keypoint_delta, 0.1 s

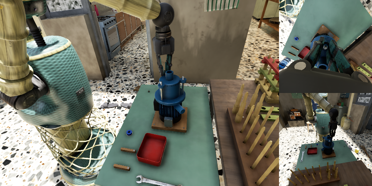R 75 333 650, -1 100 0, 99 1 10, 18. Camera 597, -7 57 82, 99 13 0

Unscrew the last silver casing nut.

R500499501519501508481500487
